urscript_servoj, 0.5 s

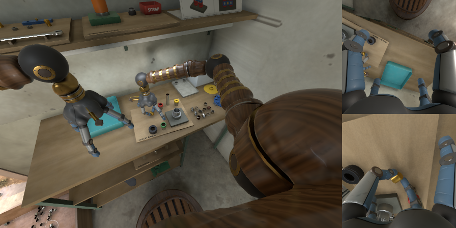R joints 35 87 -108 89 -91 75 -62, 712 -179 43, -7 -3 -100, 45 -89 0, 20, tips 0 -20 179, 129 0 170, 0 20 180, -129 0 170. L joints 43 103 -79 131 -74 86 -116, 483 80 327, 2 -6 -100, -91 42 -4, 195, tips 0 110 179, 110 0 179, 0 -110 179, -110 0 179. Torso joints 367. Camera 106 -35 756, 56 -29 -77, -46 -89 0
servoj([0.6158, 1.5233, -1.8912, 1.5608, -1.5850, 1.3111, -1.0907]) # right
rq_move(228) # right
set_thumb([0.000, -0.020, 0.179]) # right
set_index([0.129, 0.000, 0.170]) # right
set_middle([0.000, 0.020, 0.180]) # right
set_ring([-0.129, 0.000, 0.170]) # right
servoj([0.7573, 1.8034, -1.3816, 2.2894, -1.2958, 1.4969, -2.0242]) # left
rq_move(0) # left
set_thumb([0.000, 0.110, 0.179]) # left
set_index([0.110, 0.000, 0.179]) # left
set_middle([0.000, -0.110, 0.179]) # left
set_ring([-0.110, 0.000, 0.179]) # left
set_torso([0.367])

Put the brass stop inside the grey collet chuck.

servoj([0.6429, 1.5202, -1.8845, 1.6005, -1.5984, 1.3204, -1.0755]) # right
rq_move(248) # right
set_thumb([0.000, -0.015, 0.177]) # right
set_index([0.129, 0.000, 0.169]) # right
set_middle([0.000, 0.013, 0.177]) # right
